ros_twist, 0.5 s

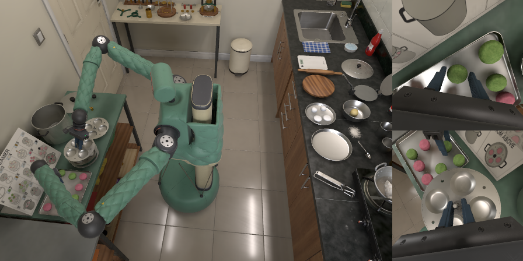R 639 209 888, 20 46 -87, 92 -40 0, 19. L 727 434 802, 0 0 -100, -71 -71 0, 52. Base. Camera -199 1069 2274, 7 -60 -80, -100 -9 -2

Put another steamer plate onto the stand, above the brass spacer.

right_twist: {linear: {x: -0.001, y: -0.001, z: -0.016}, angular: {x: 0.00, y: 0.00, z: -0.02}}
right_gripper: {position: 0.034}
left_twist: {linear: {x: -0.001, y: 0.000, z: -0.002}, angular: {x: 0.00, y: -0.01, z: 0.00}}
left_gripper: {position: 0.046}
cmd_vel: {linear: {x: 0.000, y: 0.000}, angular: {z: 0.000}}
